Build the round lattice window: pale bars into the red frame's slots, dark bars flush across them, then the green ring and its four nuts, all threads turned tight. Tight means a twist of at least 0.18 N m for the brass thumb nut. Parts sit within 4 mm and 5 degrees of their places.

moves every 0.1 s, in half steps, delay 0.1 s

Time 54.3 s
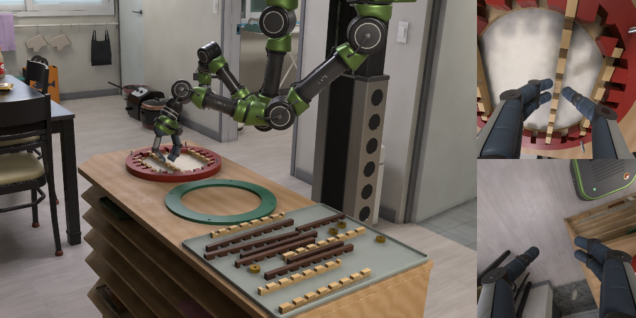C519 R466643846500600500534500406054t500464645i512535647m488535647e531646807 L442661726503600504422505437016t500518646i512484647m488485646e539621723

L589458403498470501500
L611472380498462501500
L622482368497458500500
L625490363499456498500
L625494363499456498500
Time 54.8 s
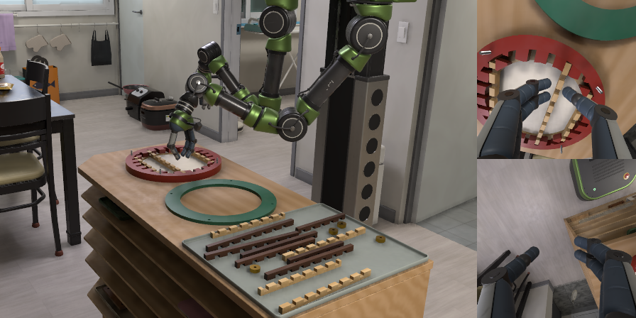C519 R466643846500600500534500406054t500464645i512535647m488535647e531646807 L462655703500600504440503420017t500518646i512484647m488484646e552632715

L625498363499456498500
L625500363499456498500
L627500362499456498500
L627500362499456498500
L627500362497456500500
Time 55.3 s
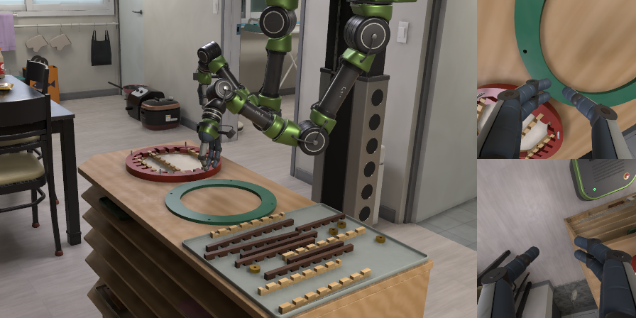C519 R466643846500600500534500406054t500464645i512535647m488535647e531646807 L483655679499600504464503407017t500518646i512484647m488484646e567639707

L626500360496456498500
L625500363496454498500
L625500363497454497500
L625498363499456498500
L625498363499456498500
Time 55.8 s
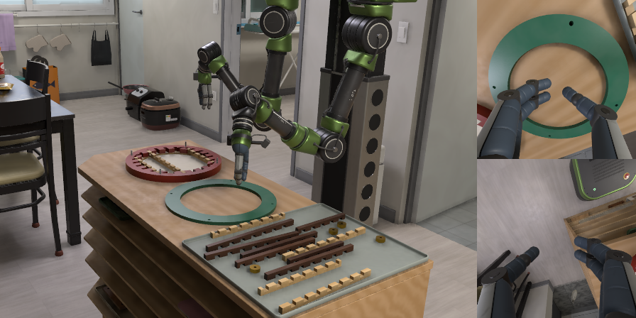C519 R466643846500600500534500406054t500464645i512535647m488535647e531646807 L510655648499600502497502400017t500518646i512484647m488484646e577642701

L625498363497456500500
L625500363496456498500
L625500363496456498500
L624500361497456497500
L624500361499456498500
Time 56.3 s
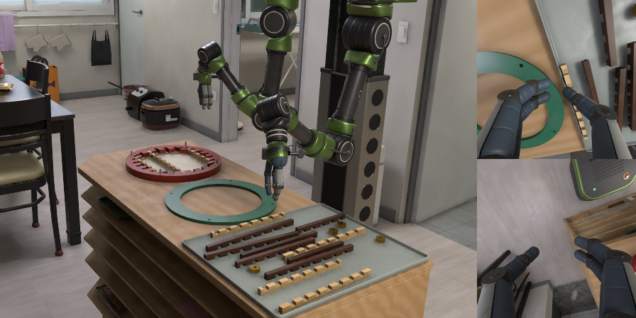C519 R466643846500600500534500406054t500464645i512535647m488535647e531646807 L532655623499600501524501403017t500518646i512484647m488484646e581641692

L624506364499456498500
L622514365499456498500
L616522373497458497500
L595532395497466497500
L571538423496476498500
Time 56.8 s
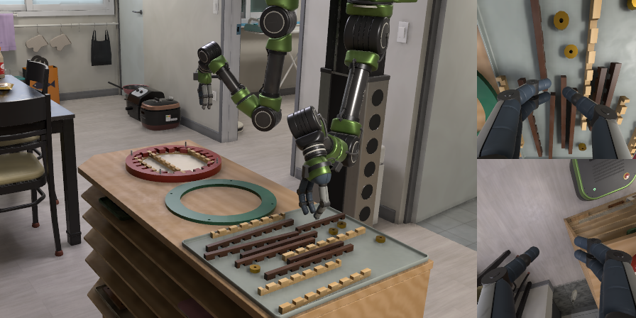C519 R466643845500600500534500406054t500464645i512535647m488535647e531646807 L558658594500600501554501416017t500518646i512484647m488484646e584637679

L541532456497486500500
L519522479
hold
L502504499
hold
